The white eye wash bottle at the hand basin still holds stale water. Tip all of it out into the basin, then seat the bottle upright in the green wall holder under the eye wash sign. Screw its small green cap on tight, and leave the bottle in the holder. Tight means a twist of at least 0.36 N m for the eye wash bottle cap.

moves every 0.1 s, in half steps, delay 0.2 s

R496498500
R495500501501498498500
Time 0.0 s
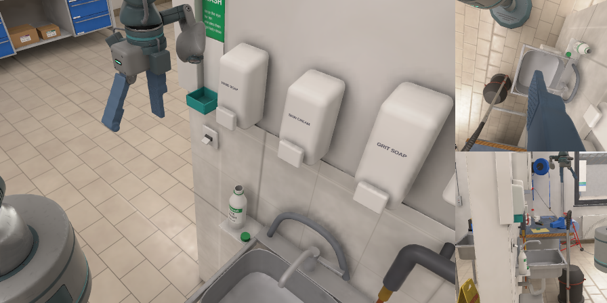C540 R465599398499600500569501573090e374536375

R492504505501496498500
R489510510500492496500
R491520515501488491500
R494534522503484488500
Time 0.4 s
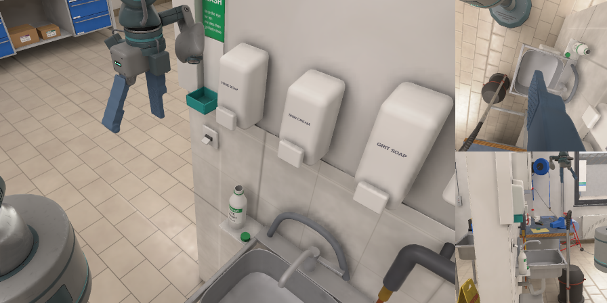C540 R465600399500600500567500575090e373536375

R498552529505480484500
R509574538504476482500
R520592545504472479500
R528606550506472475500
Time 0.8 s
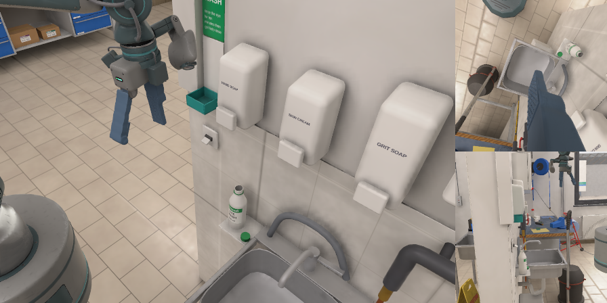C540 R466611404511599503555491583090e369536374

R532616552507472474500
R534622551505472473500
R536624552505472473500
R535624554506474471500
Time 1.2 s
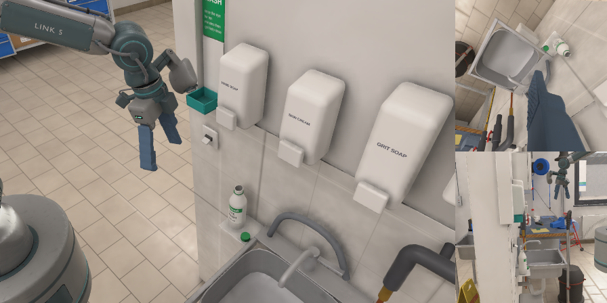C540 R473636415527596510534481592090e375536377

R531624554505474468500
R527620552506476466500
R523614551506476466500
R519608549505476465500
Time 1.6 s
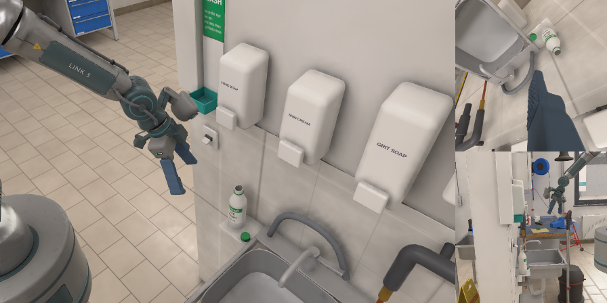C540 R480662426543588520511473596090e391539385

R518602548505476465500
R516596547505480465500
R515592544506480464500
R516588543504484463500
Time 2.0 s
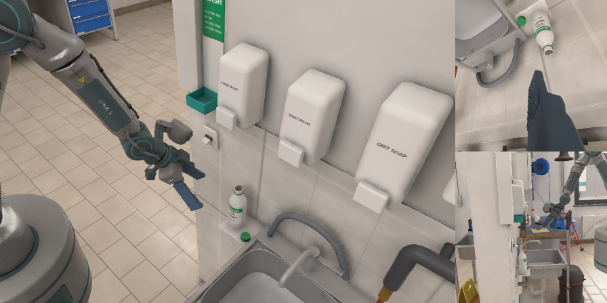C540 R485684436559575531488470595090e412550398

R518584539504486463500
R521582539503488460500
R521584539503488460500
R521588539502490459500
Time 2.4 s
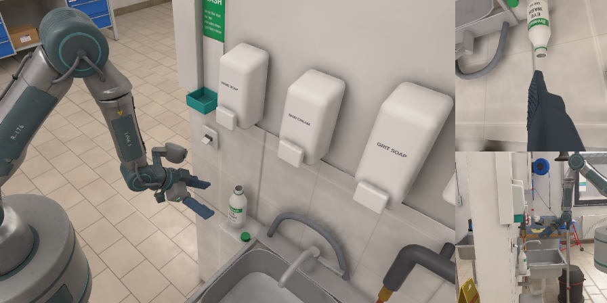C540 R490702445572556540470474592090e433572414

R520590540503490457500
R515596544503490457500
R511600547503490457500
R508600549502490459500
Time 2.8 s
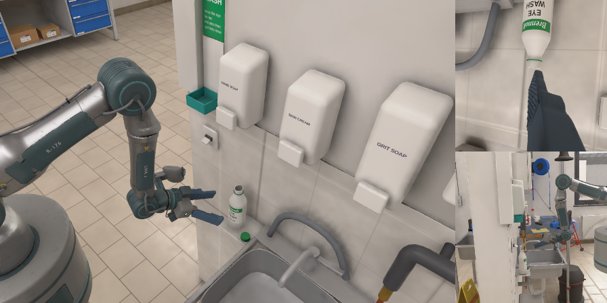C540 R495722454582533547456484588090e447606428

R506596548502492462500
R506582544503492469500
R505566538503494476500
R504546528503496483500
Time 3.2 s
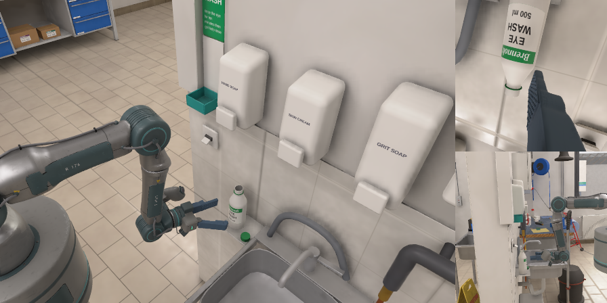C540 R497742464585509552448496585090e448642435

R500530519503498488500
R501516510501498494500
R500506504
hold
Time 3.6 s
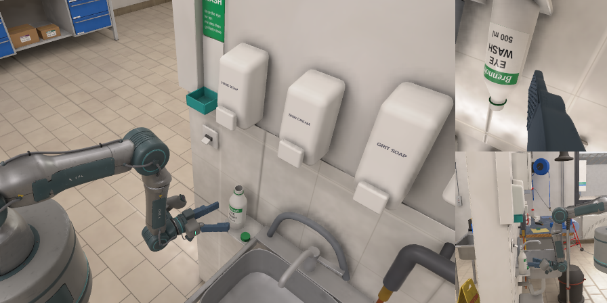C540 R498749469584500554446500584090e445655436

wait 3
R496496500
hold
hold
R499496502
R505492503
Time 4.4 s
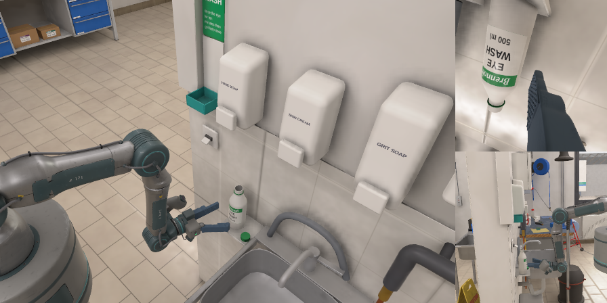C540 R498749469584500555445500584090e445655436

R513488506
R527486514
R539484521
R545484525
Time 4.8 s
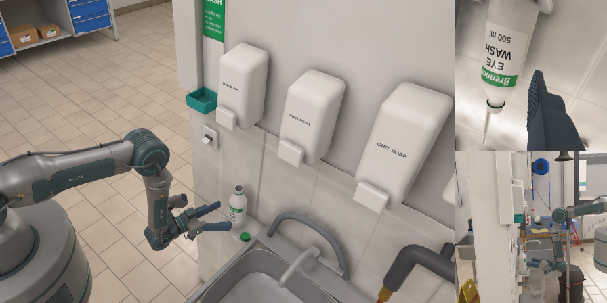C540 R501748470584500554446500584090e446653435

R548488525
R541494520
R533496515
R519498507
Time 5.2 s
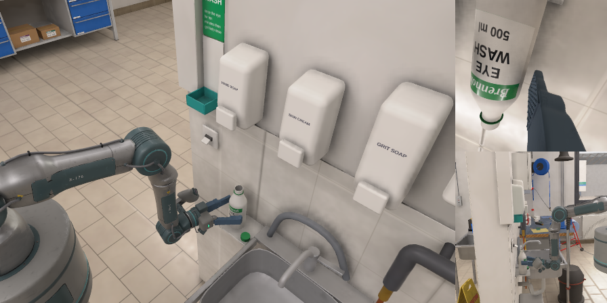C540 R511746476584500555445500584090e447652434

R511496502
hold
hold
hold
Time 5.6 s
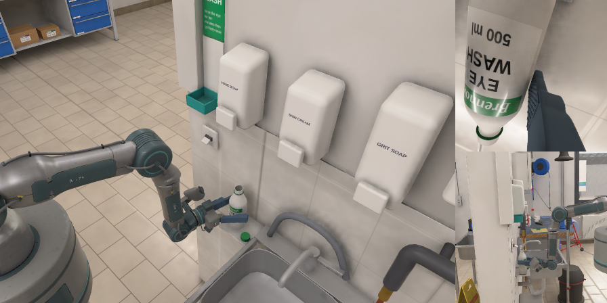C540 R515746476584500555445500584090e448652433

hold
hold
hold
R496496500
hold
hold
hold
R497498501500500500472
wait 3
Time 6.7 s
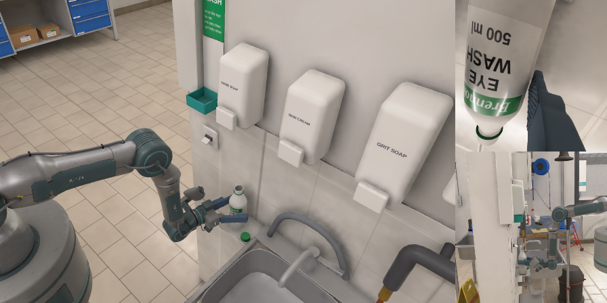C540 R515746477584500555445500584087e448652433

hold
hold
R496492500
R495484497
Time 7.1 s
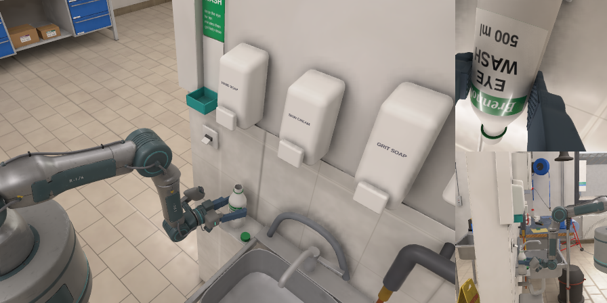C540 R515746477584500555445500584066e448652433

R494470491
R490454485
R484446472497504501500
R480448453497506505500
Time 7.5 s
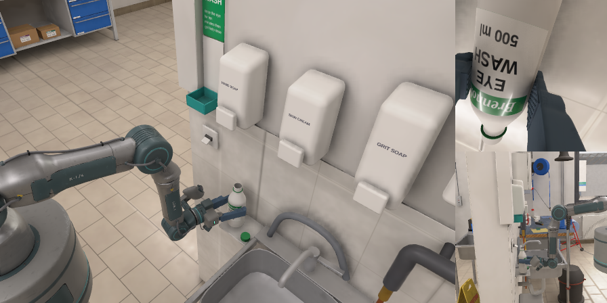C540 R514741475584501555445499584066e449647433

R473460430495510509500
R468472410493512512500
R466480398491516515500
R466486390492516516500
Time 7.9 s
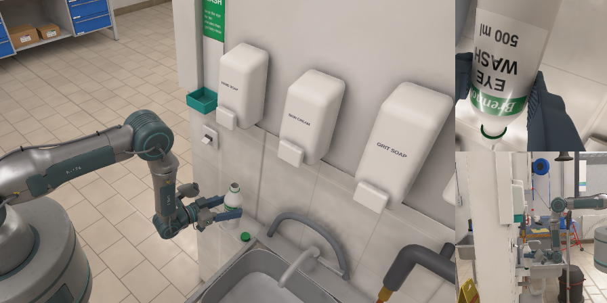C540 R508733461587509549451500587066e451633430

R471488389497516517500
R482488391504516516500
R496488395513514517500
R511488397521512515500
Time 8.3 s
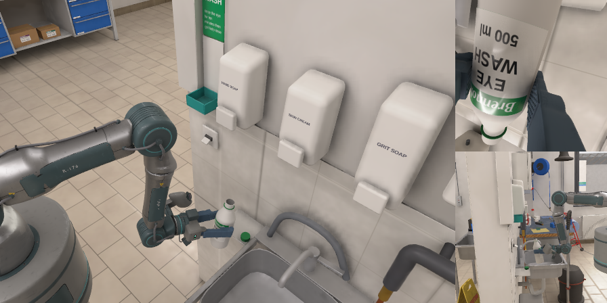C540 R503730438590521539461496592066e456623420

R520488405527510514500
R520488416528508512500
R515490437523506509500
R512492458516504505500
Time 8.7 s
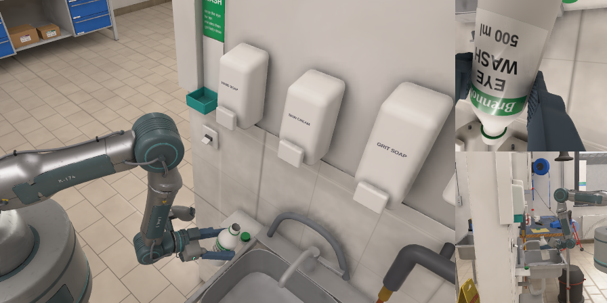C540 R506729419590524536470475592066e463620400

R506494478508504502500
R501494491
hold
hold
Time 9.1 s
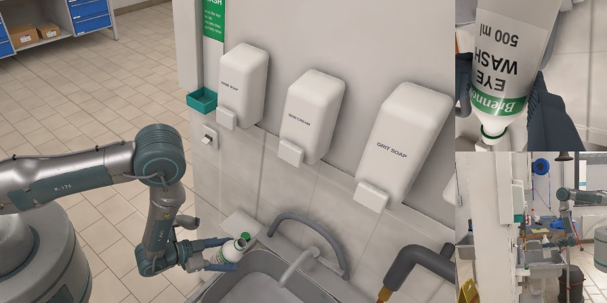C540 R508728413590524536473467590066e465619393

hold
R498496499508502502500
R498494499517504506500
R499490497530508511500
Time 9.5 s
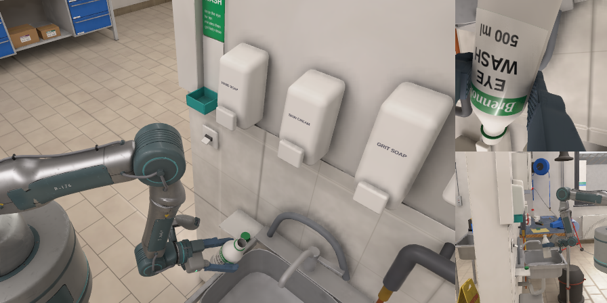C540 R508728412590524536474465590066e465619393

R501488494543510517500
R505486491555514522500
R507486488562516526500
R506488487565518528500
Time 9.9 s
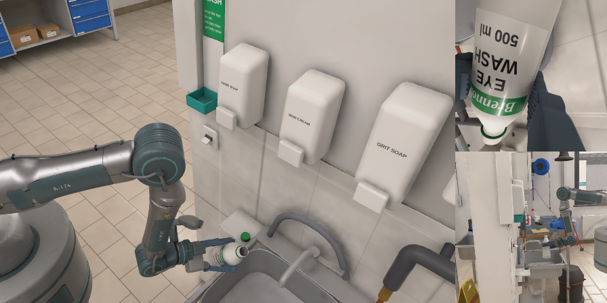C540 R509726411590524536486437576066e465618391

R505492484566518526500
R505494484561516523500
R505496484555514522500
R504498486549512520500
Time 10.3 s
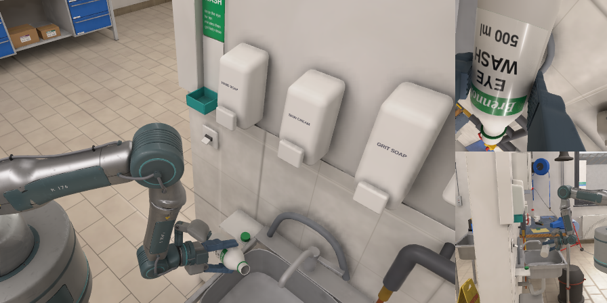C540 R511725408590524536508408539066e465616387

R501500487545512518500
R500502488542510516500
R502504489537510516500
R503506488537510516500
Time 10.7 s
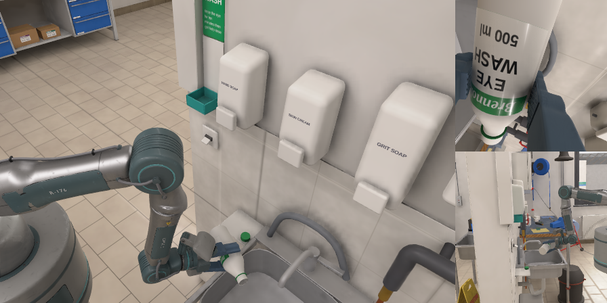C540 R512725406590524536523403505066e466617384

R500506488537510516500
R500506488537510516500
R500506488537510516500
R500508488538510514500
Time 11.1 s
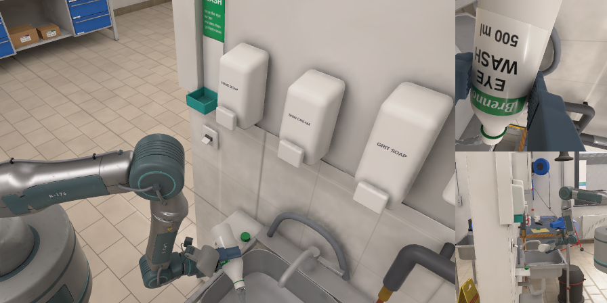C540 R513728403590524536534409477066e466618381

R499508490538510514500
R499510490536510515500
R498510492536510515500
R498510492534508514500
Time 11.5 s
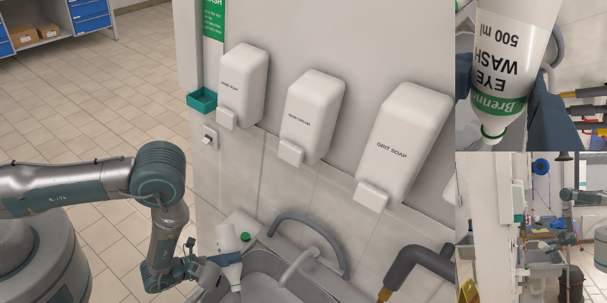C540 R514730401590524536540423450065e467621379

R497508493528508512500
R499506495520506510500
R497502498513504506500
hold
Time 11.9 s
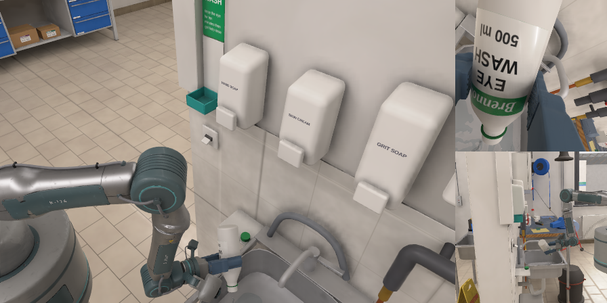C540 R514732400590524536543439433065e467623377

hold
hold
hold
hold
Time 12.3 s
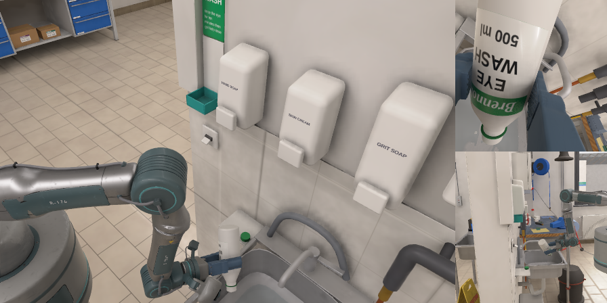C540 R514733399590524536543441431065e467623377

hold
hold
hold
hold
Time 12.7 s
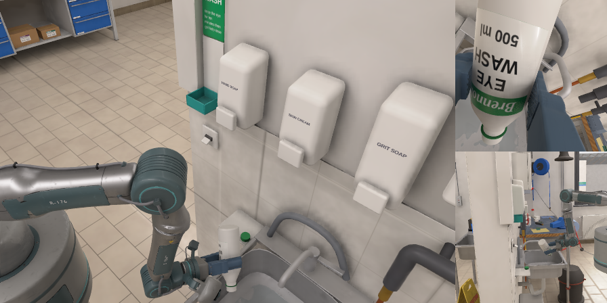C540 R514733399590524536543441432065e467623377

R497492501493498496500
R498488503484494492500
R496480507468490487500
R495472511453488481500
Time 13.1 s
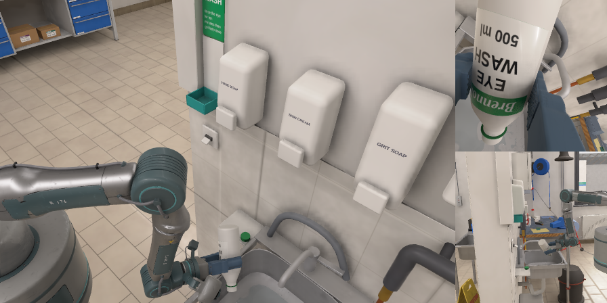C540 R514732400590524536543436436065e467623377

R494466517440486475500
R492464521433482471500
R490464524430482469500
R486462527430480469500
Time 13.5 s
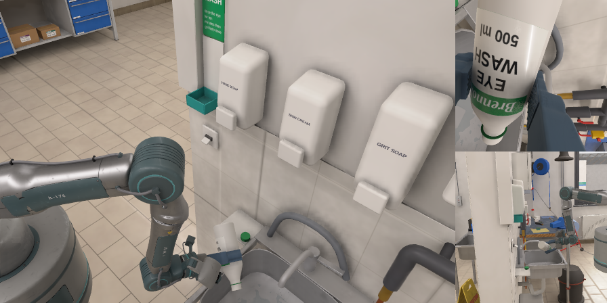C540 R513726403590524536535410473065e466616381

R482456538431480467500
R477448549435480465500
R472440565436478463500
R466434575438476463500
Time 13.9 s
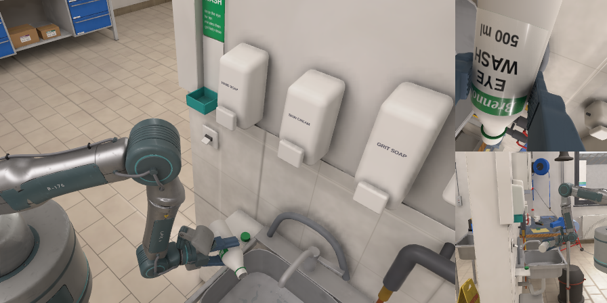C540 R510717411590522537513404525065e463610389

R462430578440476461500
R462430578441474459500
R463432576442474460500
R463434573444476461500
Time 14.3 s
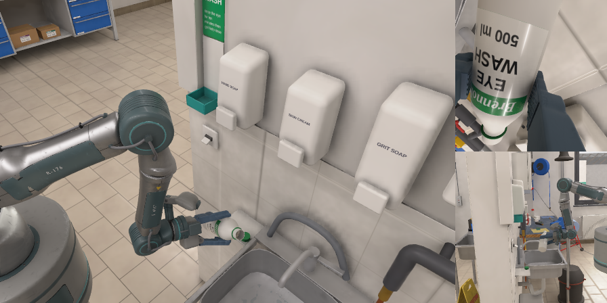C540 R503704427588516545481426564065e457600401

R460430569449478464500
R459426567459480468500
R458422566468480471500
R457418563475482471500
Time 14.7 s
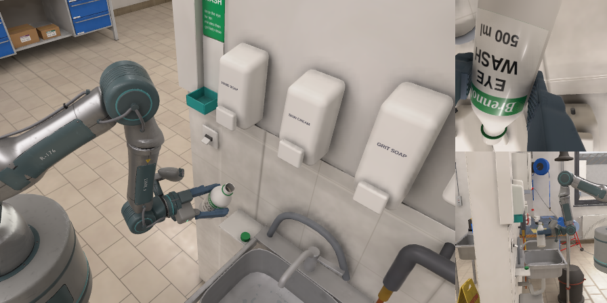C540 R496689442584512554454462580065e447587410

R455414562479482473500
R456414560481484474500
R460420555484484476500
R465432546486486480500
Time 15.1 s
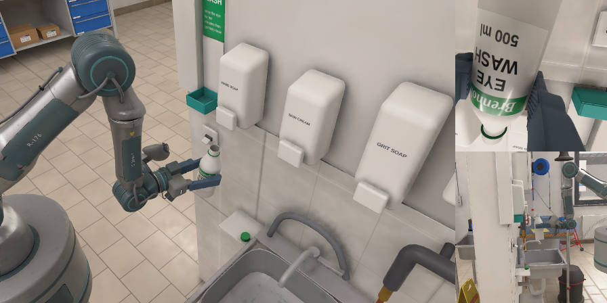C540 R487672455578506562439486578065e435574414

R475452534489490487500
R483470520494494491500
R490484508
hold
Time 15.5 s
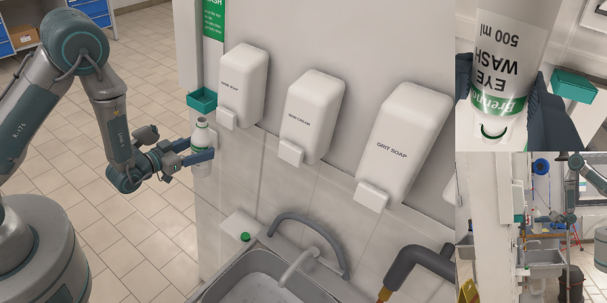C540 R482662462574504567433499574065e426566414

hold
hold
R491486506500498500500
R487472513501494498500
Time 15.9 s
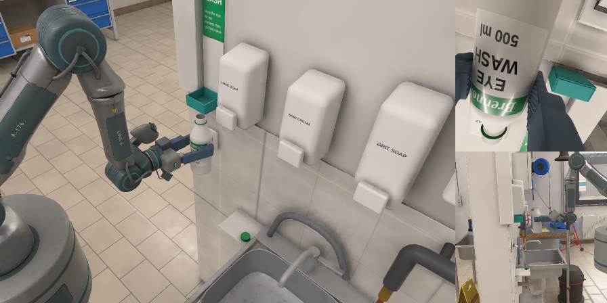C540 R482661463573503568432500573065e426565414

R477450523501488498500
R470432533501484498500
R462414543501480498500
R460404551502476497500
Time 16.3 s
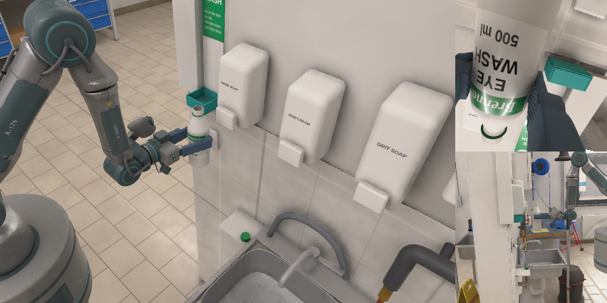C540 R479652467568502573427500568065e419558410

R460402558502476497500
R465408561501478498500
R470414564501480498500
R477422568501480498500
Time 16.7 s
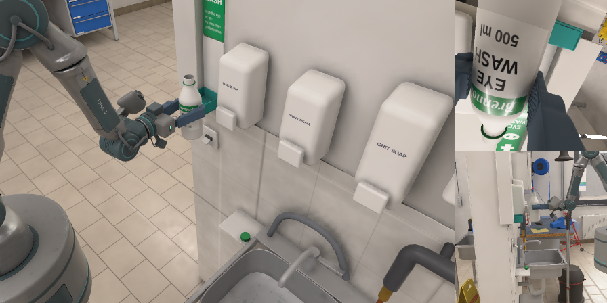C540 R471633479556500583417500556065e404547402

R490436571500484500500
R501452571500488500500
R515468568500492500500
R526484565
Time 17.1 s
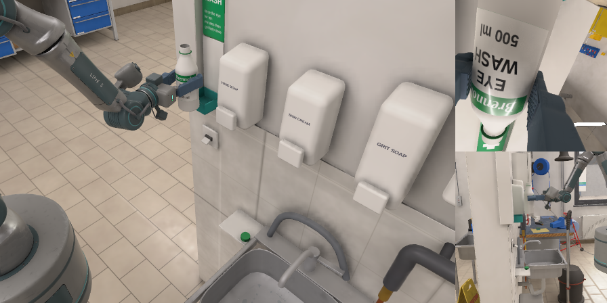C540 R469620494546500589411500546065e397544400

R533496557
R531504549
R525512536
R516518524
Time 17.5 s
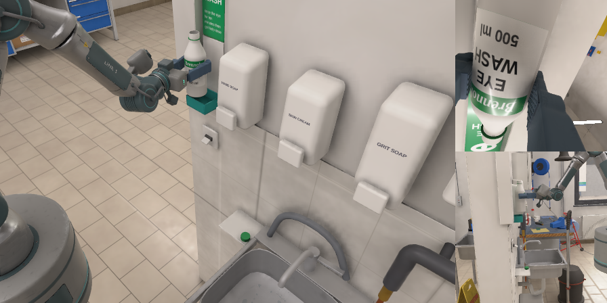C540 R476618507544500590410500544065e401547406

R507524511
R501528503
R498528499
R497528498
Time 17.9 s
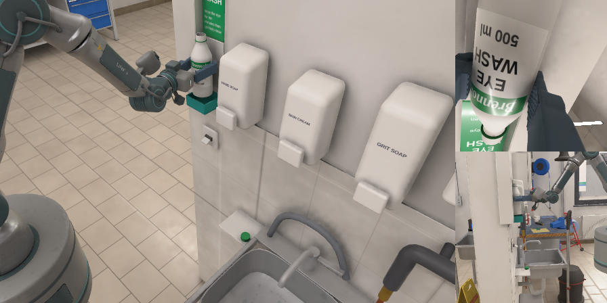C540 R479623511544500590410500544065e405551411

R497528498
R497528498
R498524499
R498520499
